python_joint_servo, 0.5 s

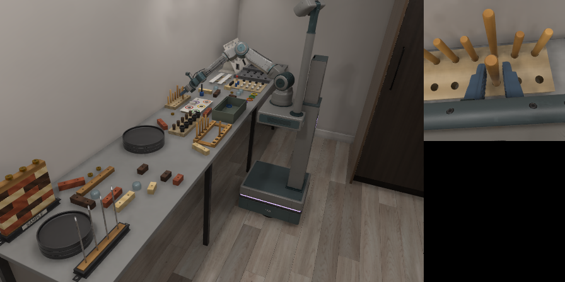R joints 15 62 39 82 -109 29 -90, 811 83 71, 71 0 -70, 0 -100 0, 22. Torso joints 520. Base. Camera -290 2146 980, 33 -80 -50, -92 -39 3
arm.servo_j([0.270, 1.082, 0.682, 1.436, -1.910, 0.498, -1.579])
arm.gripper.move(0.022)
torso.move(0.520)
base.move(0.000, 0.000, 0.000)

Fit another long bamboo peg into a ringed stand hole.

arm.servo_j([0.270, 1.082, 0.681, 1.436, -1.909, 0.498, -1.580])
arm.gripper.move(0.000)
